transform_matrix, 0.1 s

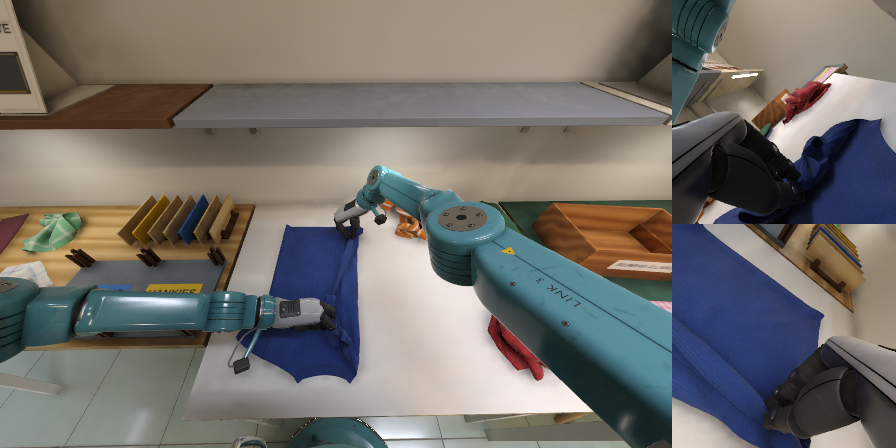R 624 -51 805, -4 -13 -99, 26 96 -14, 0, tips 15 38 126, 21 50 126, 5 49 124. L 351 15 808, 8 -49 -87, -14 86 -49, 0, tips 15 -38 125, 22 -53 126, 3 -50 127. Base. Head -1 46. Camera 158 -1 1339, 70 -1 -72, -2 -100 0
right matrix: -0.964 0.263 -0.041 0.624 0.266 0.955 -0.130 -0.051 0.005 -0.136 -0.991 0.805; gripper: 0.000; thumb: 0.015 0.038 0.126; index: 0.021 0.050 0.126; middle: 0.005 0.049 0.124
left matrix: -0.986 -0.145 0.079 0.351 -0.165 0.857 -0.489 0.015 0.003 -0.495 -0.869 0.808; gripper: 0.000; thumb: 0.015 -0.038 0.125; index: 0.022 -0.053 0.126; middle: 0.003 -0.050 0.127
base: 0.000 0.000 0.000
head: -0.017 0.800

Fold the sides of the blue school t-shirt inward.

right matrix: -0.964 0.262 -0.043 0.624 0.265 0.955 -0.130 -0.051 0.007 -0.137 -0.991 0.805; thumb: 0.019 0.074 0.108; index: 0.018 0.028 0.114; middle: 0.005 0.041 0.120
left matrix: -0.986 -0.145 0.080 0.351 -0.165 0.853 -0.495 0.015 0.004 -0.501 -0.865 0.808; thumb: 0.019 -0.074 0.108; index: 0.019 -0.030 0.115; middle: 0.005 -0.036 0.119
